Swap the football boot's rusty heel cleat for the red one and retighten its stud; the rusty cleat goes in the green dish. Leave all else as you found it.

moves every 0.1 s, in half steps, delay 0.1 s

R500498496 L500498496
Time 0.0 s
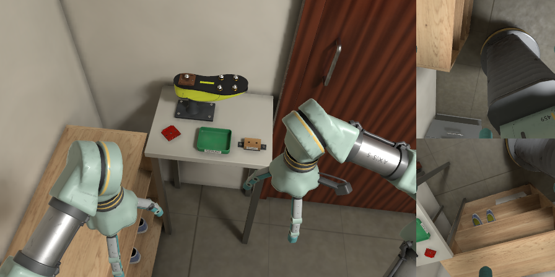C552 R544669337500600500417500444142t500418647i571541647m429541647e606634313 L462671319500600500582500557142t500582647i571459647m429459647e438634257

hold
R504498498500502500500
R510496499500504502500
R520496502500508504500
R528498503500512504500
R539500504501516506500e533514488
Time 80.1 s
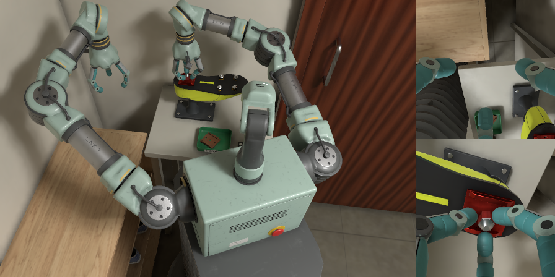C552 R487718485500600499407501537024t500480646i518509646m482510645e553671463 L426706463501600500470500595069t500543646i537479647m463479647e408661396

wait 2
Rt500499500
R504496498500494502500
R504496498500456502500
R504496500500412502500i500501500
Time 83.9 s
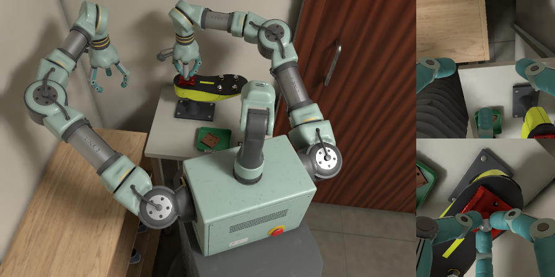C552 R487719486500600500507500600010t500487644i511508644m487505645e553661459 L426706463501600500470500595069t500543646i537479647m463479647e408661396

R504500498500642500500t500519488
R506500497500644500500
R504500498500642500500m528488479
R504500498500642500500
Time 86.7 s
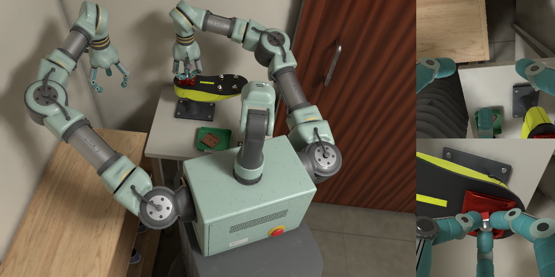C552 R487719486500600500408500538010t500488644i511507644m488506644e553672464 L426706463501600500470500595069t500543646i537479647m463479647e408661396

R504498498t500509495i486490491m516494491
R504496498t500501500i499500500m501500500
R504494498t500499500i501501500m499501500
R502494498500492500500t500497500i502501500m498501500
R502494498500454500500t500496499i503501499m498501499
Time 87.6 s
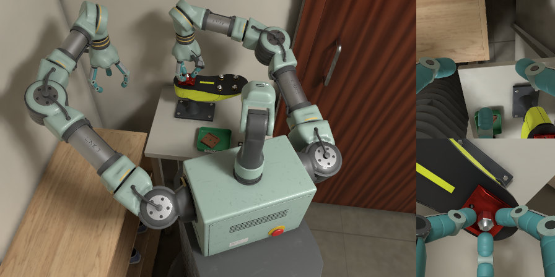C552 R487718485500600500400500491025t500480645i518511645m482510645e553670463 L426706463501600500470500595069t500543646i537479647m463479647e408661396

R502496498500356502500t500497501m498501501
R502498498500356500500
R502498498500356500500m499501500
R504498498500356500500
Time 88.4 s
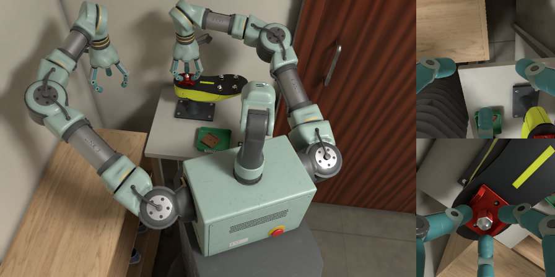C552 R487718485500600500516500401032t500476647i520512646m479512647e553666461 L426706463501600500470500595069t500543646i537479647m463479647e408661396

R504496500500356500500
R502498498500356500500
R502496498500356500500
R502498498500354502500
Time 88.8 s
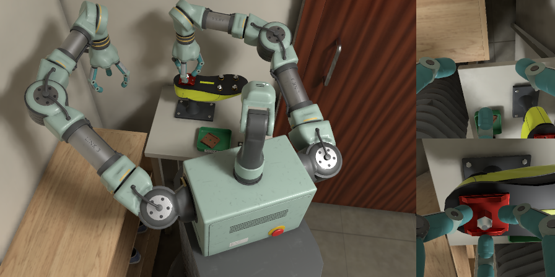C552 R487718485500600499583499444032t500476647i520512646m479512647e553664461 L426706463501600500470500595069t500543646i537479647m463479647e408661396

R504498500500354502500t500504500i497498500m504498500
R504498498500354502500t500504499i496498499m505497499
R504498498500356500500t500512495i486492493m515491493
R504498498500356500500t500503499i497498499m503498499
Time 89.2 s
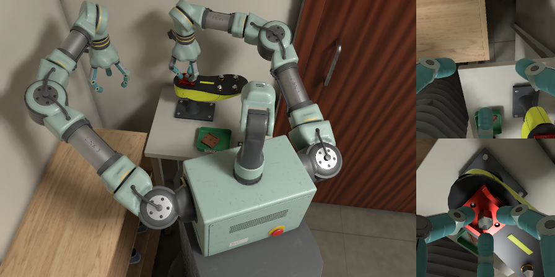C552 R487718486500600500597500523025t500479646i517510646m482510646e553663460 L426706463501600500470500595069t500543646i537479647m463479647e408661396

R502500498500356500500t500509497i489494495m511494495
R502500498500356502500t500506498
R504500498500356502500i493495497m507496497
R504500498500354502500
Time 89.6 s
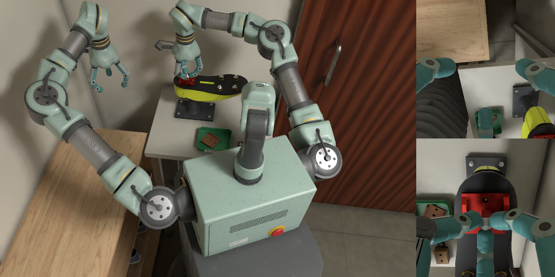C552 R487718486500600500551500586010t500487644i511508643m489506643e553662459 L426706463501600500470500595069t500543646i537479647m463479647e408661396

R504502498500362500500t500504499
R504502496500400500500
R504504496m506498497
Ri494494497
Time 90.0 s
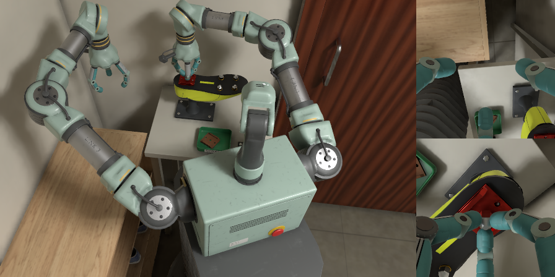C552 R487718486500600500483500599010t500487644i511508644m489506643e553661459 L426706463501600500470500595069t500543646i537479647m463479647e408661396

R504506498498502500500m507497497
R504506498498544498500
R504506498500590498500
R502506496500626498500m506498497
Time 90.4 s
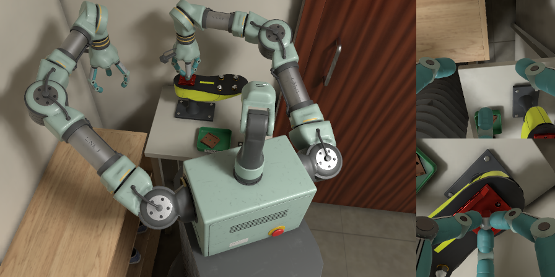C552 R487718486500600500489500599009t500487644i511507644m490506643e553661459 L426706463501600500470500595069t500543646i537479647m463479647e408661396

R502506496500642500500t500499500i499498499m501500500e497518508
R502506496500646500500
R504506498500646500500
R504506498500646500500i498499500m500499500
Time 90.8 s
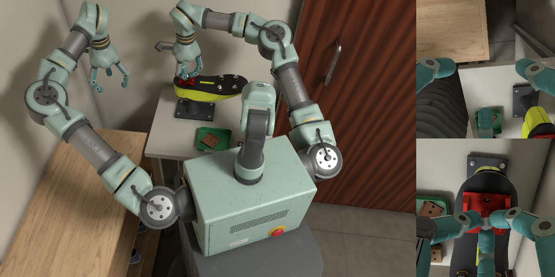C552 R487718486500600500561500579011t500485644i512506644m490507644e553662460 L426706463501600500470500595069t500543646i537479647m463479647e408661396

R504506498500648500500
R502504498498648500500t500502499i496500499m501498499
R502504498498648500500t500503499i495499498m503498499
R502504498498648500500t500504499i494498497m504497498
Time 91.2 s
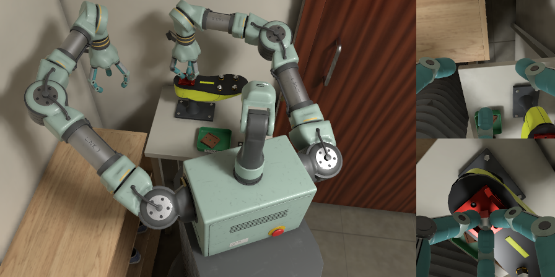C552 R487719485500600500600500509012t500485644i512507644m489507644e553663460 L426706463501600500470500595069t500543646i537479647m463479647e408661396

R504504498500648498500t500504498i493497497m505496497
R504504498500648498500t500505498i492497497m506495497
R504504498500646498500t500506497i491496496m507495496
R502504498500646500500t500507497m508495496e497522506
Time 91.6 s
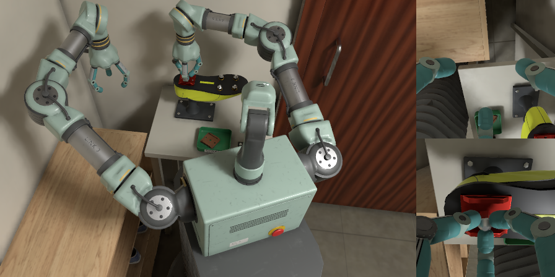C552 R487719485500600500575500434011t500486644i511506644m489506644e553664461 L426706463501600500470500595069t500543646i537479647m463479647e408661396

R504504498500648500500i490496495m509495495
R504504498500648500500t500508496i489495494m510494494
R504504498500648498500
R504504498500648498500t500510495i488494493m512493493
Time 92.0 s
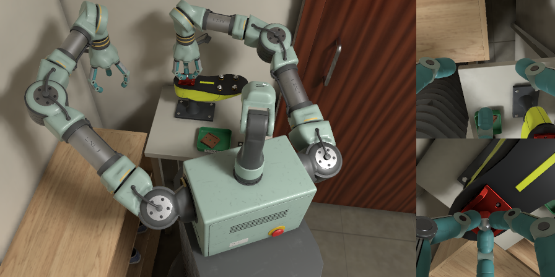C552 R487719485500600500503500400010t500486644i511506643m489506643e553666462 L426706463501600500470500595069t500543646i537479647m463479647e408661396

R504504498500648498500i487493493m513492493
R504504498500648500500t500511495i486493492m514492492
R504504498500648500500t500512494i485493491m515492491
R504504498500648500500t500513493i485492490m516491490e495526509
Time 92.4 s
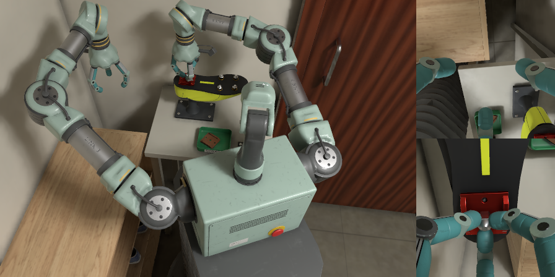C552 R487719485500600500429500429009t500486644i510506643m489506643e553667462 L426706463501600500470500595069t500543646i537479647m463479647e408661396

R504504498500648500500t500513493i484491490m517490489
R504504498500648500500t500514492i483490489m518490488
R504504498500640500500i482490488m519489487
R506504497498602500500t500515491i482489487m520489486
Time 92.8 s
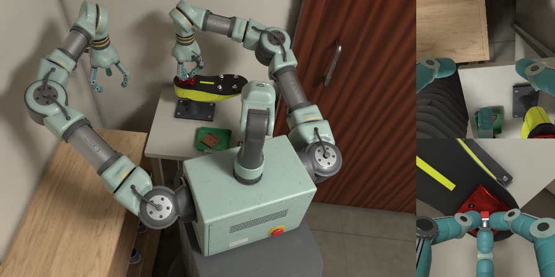C552 R487719485500600500400500503009t500487644i510507643m489506643e553670463 L426706463501600500470500595069t500543646i537479647m463479647e408661396

R504504498498558500500t500516491i481489486
Ri480488486m522488485
hold
hold
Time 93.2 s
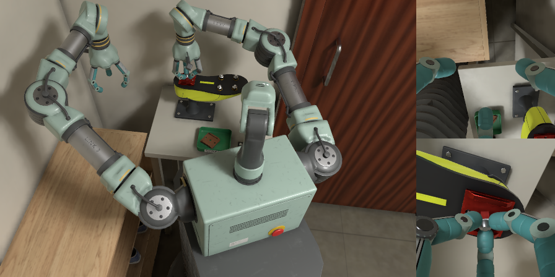C552 R487719486499600500407500537008t500487644i510507643m489506643e553672464 L426706463501600500470500595069t500543646i537479647m463479647e408661396

hold
R504502498t500508496i489494494m512493494
R504500498t500501500i499500500m501500500
R504498498t500499500i501501500m499501500
R504496498500494498500t500497500i502501500m498501500
R504496498500456500500t500496500i503501500m497501500
R504496498500412500500t500497500i503501500
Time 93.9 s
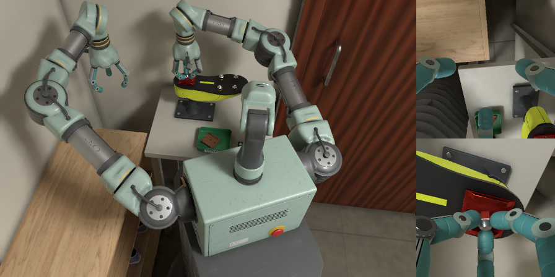C552 R487719485500600500407500536013t500485644i511508644m487507644e553671463 L426706463501600500470500595069t500543646i537479647m463479647e408661396

R504496498500378500500m498501500
R504496498500362500500t500497501i504502501m497502501
R504498498500358500500t500495502i505502502m496503502
R502498498500356502500t500495502i505502502m495503502
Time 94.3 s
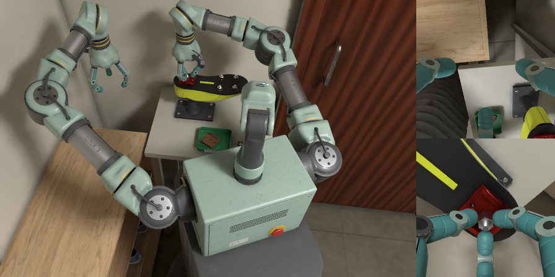C552 R487718485500600500402500480019t500482644i515509644m485508644e553669463 L426706463501600500470500595069t500543646i537479647m463479647e408661396

R504498498500356502500t500496501i504502502
R504498498500356502500m497502501
R504498498500356500500i502501501
R502496498500356500500
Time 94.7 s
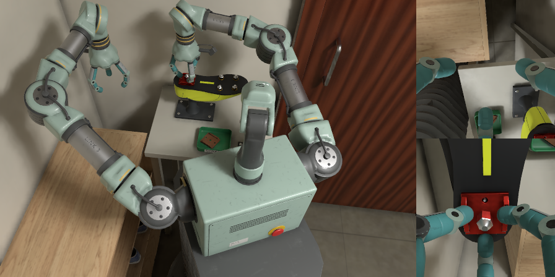C552 R487718485500600500447500415030t500476646i520512646m480511646e554667462 L426706463501600500470500595069t500543646i537479647m463479647e408661396

R502496498500356500500
R502496498500356502500
R504498500500356502500i501500500
R504498500500356502500
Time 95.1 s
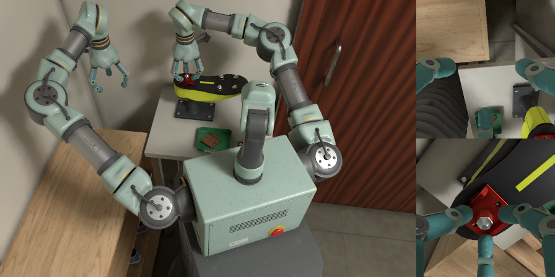C552 R487718485500600499525499403032t500476646i520512646m479512646e553665461 L426706463501600500470500595069t500543646i537479647m463479647e408661396

R504498498500356500500
R504498498500356500500
R502498498500356500500e494506499
R504498498500356502500t500503500i496498500m503498500
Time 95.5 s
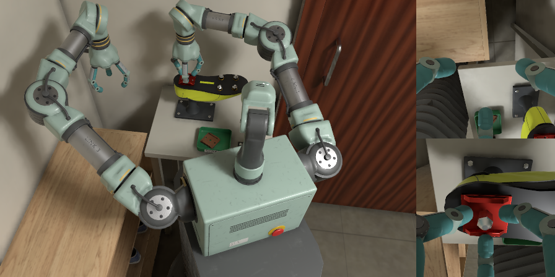C552 R487718485500600499588499452032t500476646i521512647m479512646e553663460 L426706463501600500470500595069t500543646i537479647m463479647e408661396

R504498498500356502500t500504500m504498500
R504500498500358502500t500502500i498499500m502499500
R504500498500358500500t500506498i492495496m508495496
R502500498500356500500t500501500i499499500m501499500
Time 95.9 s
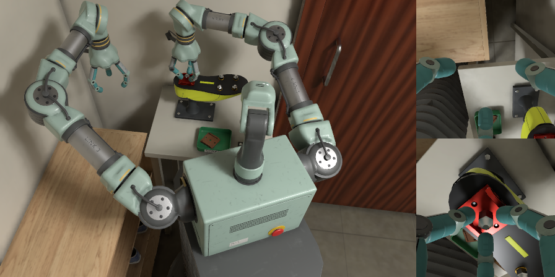C552 R487718485500600499595500531026t500479646i518510647m482511647e553663460 L426706463501600500470500595069t500543646i537479647m463479647e408661396

R502500498500356500500t500505498i493496497m507496497
R502500498500356502500t500509496i488493494m512493494
R504500500500356502500t500501500i498499500m501499500
R504500498500364500500t500495503i505502503m495503503
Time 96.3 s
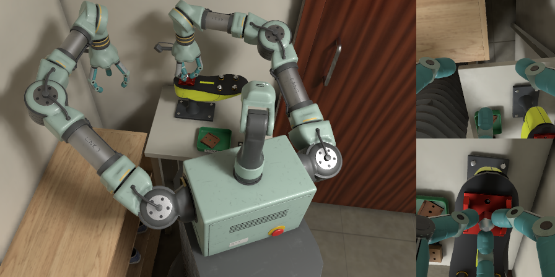C552 R487719485500600500543500590013t500485644i513508644m487507644e553662460 L426706463501600500470500595069t500543646i537479647m463479647e408661396

R504502498500400500500t500494503i506503503m494504503
Ri505503502
Ri501501500m499501500
hold
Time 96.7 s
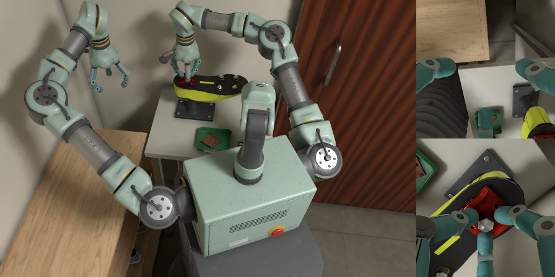C552 R487719486500600500483500598022t500483646i518510647m483509647e553661459 L426706463501600500470500595069t500543646i537479647m463479647e408661396

Rt500496502
Rt500501502i496498500m503499501
Rt500503501i495497500m504499501
R504502498t500504500m504498500
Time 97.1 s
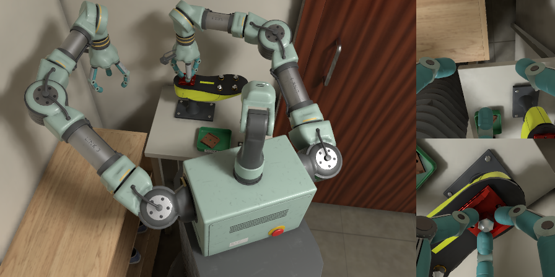C552 R487719486500600500480500598019t500484647i516509647m484509647e553662459 L426706463501600500470500595069t500543646i537479647m463479647e408661396

Rt500501500i495497500m505497500
Rt500501500i498499499m502499499
Rt500510495i486492492m513493492
R504500498500500500500t500520489i475486482m525486482
Rt500526484i468482474m531482475
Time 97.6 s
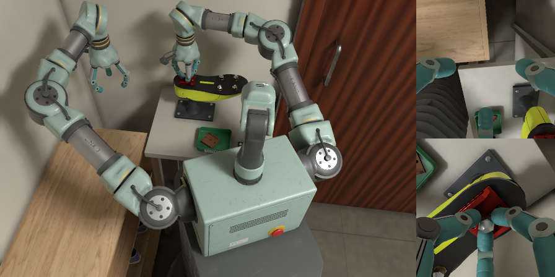C552 R487720485500600500481500598013t500486647i513507647m487507647e553662460 L426706463501600500470500595069t500543646i537479647m463479647e408661396

Rt500524485
Ri471482476m531484476
R504498498500508500500
R504498498500544500500i473480477m532486476
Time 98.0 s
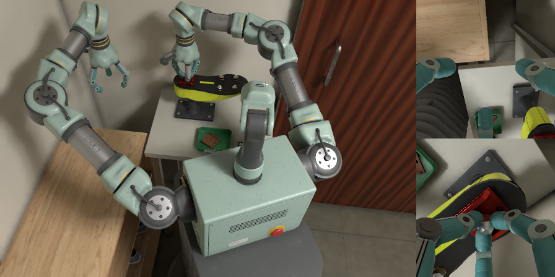C552 R487720485500600499481501598010t500488645i510508646m487505646e553662460 L426706463501600500470500595069t500543646i537479647m463479647e408661396

R504498498500586500500
R504498498500620500500
R506498497500634500500
R506498497500640500500i474479477m532486476
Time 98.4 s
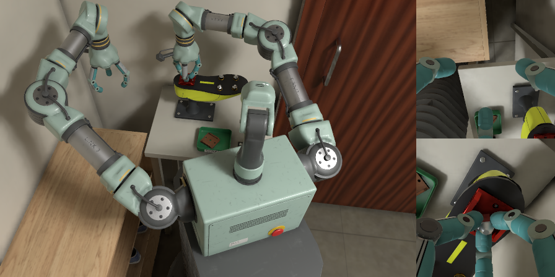C552 R487720485500600499517501599010t500488645i510508646m487505646e553662460 L426706463501600500470500595069t500543646i537479647m463479647e408661396

R506498497500640500500
R506498497500642500500
R506498497500642500500e495516507
R506498497500642500500m532487476
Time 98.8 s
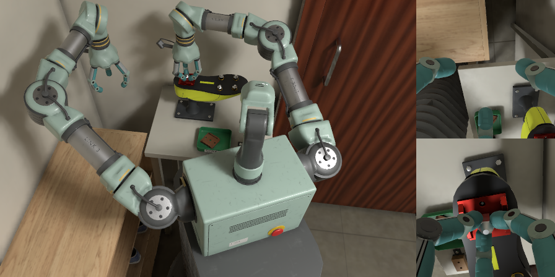C552 R487720486500600499581500559009t500488645i510508646m487505646e553663460 L426706463501600500470500595069t500543646i537479647m463479647e408661396

R506498497500640498500
R506498495500640498500
R504498496500640498500
R504498496500642500500
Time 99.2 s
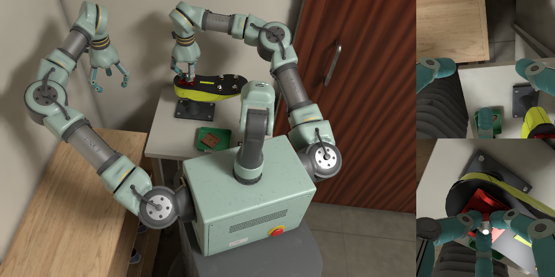C552 R487720486500600499599500484009t500488645i510507646m487505646e553664461 L426706463501600500470500595069t500543646i537479647m463479647e408661396

R506498495500642500500i474479477m533488476
R506498495500642500500
R504498496500640498500
R504498496500640500500
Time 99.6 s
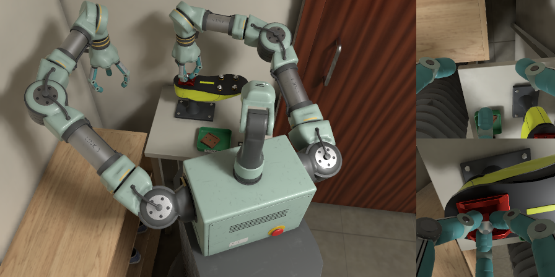C552 R487720486500600500558500418009t500488645i510507646m487505646e554665461 L426706463501600500470500595069t500543646i537479647m463479647e408661396

R504498496500640500500
R504498496500640500500t499523485i475478476m533488476e495522507
R504498496500640500500
R504498496498640500500
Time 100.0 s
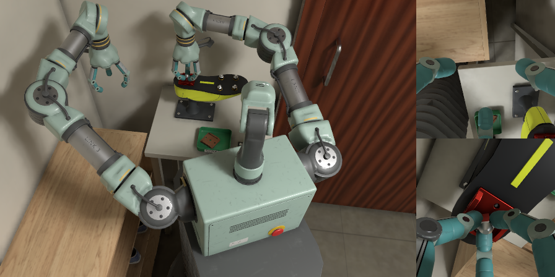C552 R487720486500600500483500401009t500488645i510507646m488505646e554667462 L426706463501600500470500595069t500543646i537479647m463479647e408661396

R504498496500640500500
R504498496498640500500
R504498496500640500500
R504498496500640500500
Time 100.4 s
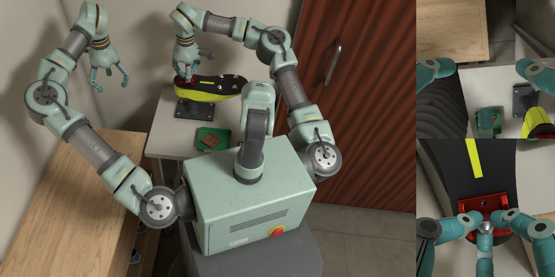C552 R487720486500600500418500443009t500488645i511507646m488506646e554669463 L426706463501600500470500595069t500543646i537479647m463479647e408661396

R504498496500632500500
R502498496498596500500
hold
hold
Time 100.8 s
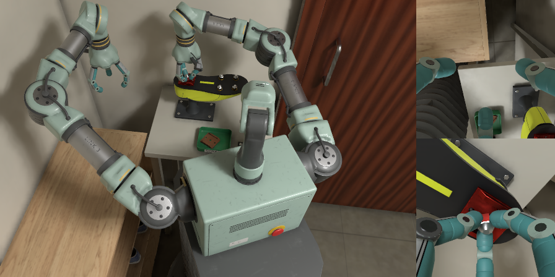C552 R487720486500600500401500512009t500488645i511507646m488506646e554671464 L426706463501600500470500595069t500543646i537479647m463479647e408661396

R502498498500504500500
hold
hold
R504494498t500512493i486488490m518493490
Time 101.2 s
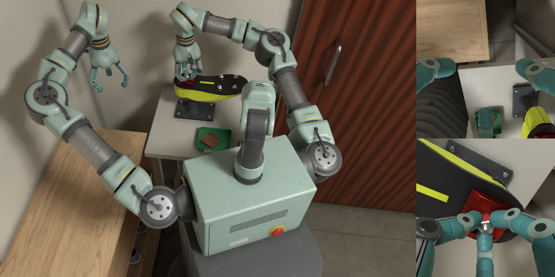C552 R487720486500600500402500521009t500488645i511507646m488506646e553672464 L426706463501600500470500595069t500543646i537479647m463479647e408661396

R504490498t500501500i499500500m501500500
R504486498t500499500i501501500m499501500
R504484498500492500500t500498500i502501500m498501500
R502484498500454500500t500497499i503501499m497502499
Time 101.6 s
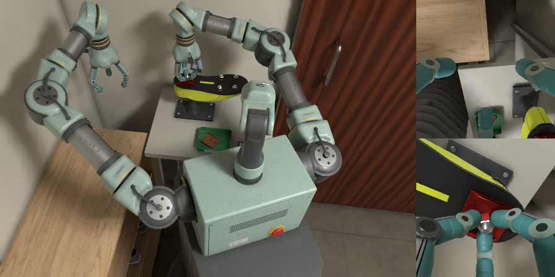C552 R487720486500600499402500521013t500486646i512509647m487507646e553671463 L426706463501600500470500595069t500543646i537479647m463479647e408661396

R502488498500410500500t500495500i505502500m496502500
R502496498500376502500t500495500m496503500
R504498498500362502500t500496501
R504498498500358502500i502500500
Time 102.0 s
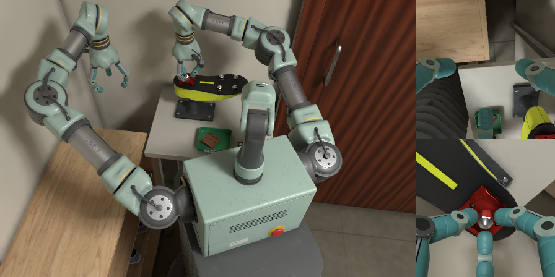C552 R487718485500600499402500482022t500481646i516510646m483509646e553669462 L426706463501600500470500595069t500543646i537479647m463479647e408661396

R504498498500356500500
R504498498500354500500t500499500
R504498498500354500500
R502498498500354502500
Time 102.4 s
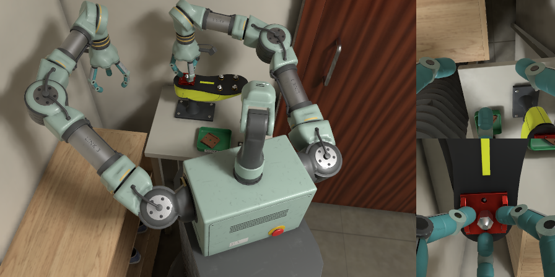C552 R487718485500600499445500416026t500479646i518510646m481510646e553666462 L426706463501600500470500595069t500543646i537479647m463479647e408661396

R502498498500356502500
R504498498500356502500
R504498498500356500500
R504498498500356500500
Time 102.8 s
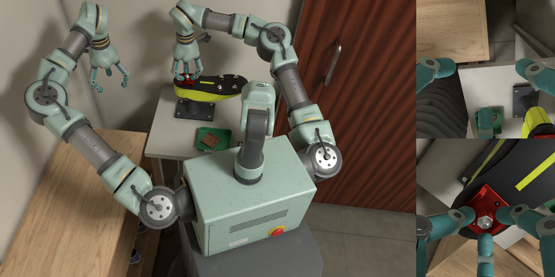C552 R487718485500600499524499403026t500479646i518510646m481510646e553665461 L426706463501600500470500595069t500543646i537479647m463479647e408661396

R502496498500356500500
R502498500500356502500e494504499
R504498498500354502500
R504498500500354502500
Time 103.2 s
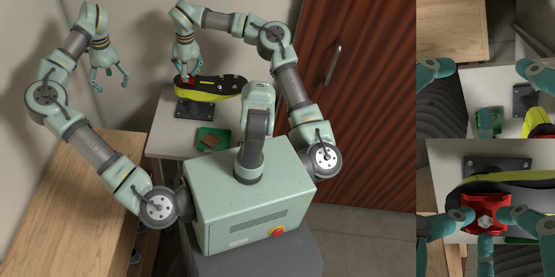C552 R487718485500600499587499451026t500479646i518510646m481510646e553663460 L426706463501600500470500595069t500543646i537479647m463479647e408661396

R504498498500354500500
R504498498500356500500t500504499i494497498m506497498
R504498498500356500500t500502500i499499500m502499500
R504498498500356502500t500505498i493496497m507496497
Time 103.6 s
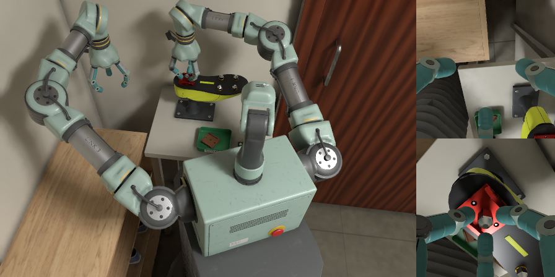C552 R487718485500600500595500530024t500480646i517510646m482510646e553662460 L426706463501600500470500595069t500543646i537479647m463479647e408661396

R504500498500356502500t500499501i501501501m498501501
R504502498500356502500m498501501
R504502498500354500500i503502502m497502502
R502502500500354500500
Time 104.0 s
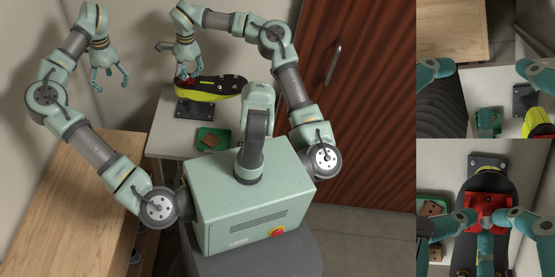C552 R487718485500600500544500590020t500481646i515509646m484509646e553662459 L426706463501600500470500595069t500543646i537479647m463479647e408661396

R502502498500362500500
R502502498500400500500
R504504498
R504502500500480500500
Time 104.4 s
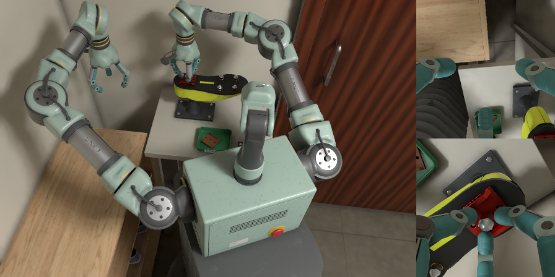C552 R487719485500600500469500595022t500481646i516510647m483510647e553661459 L426706463501600500470500595069t500543646i537479647m463479647e408661396

hold
R504502500
Rt500503501i496498500m504498500
Rt500504501i496497500
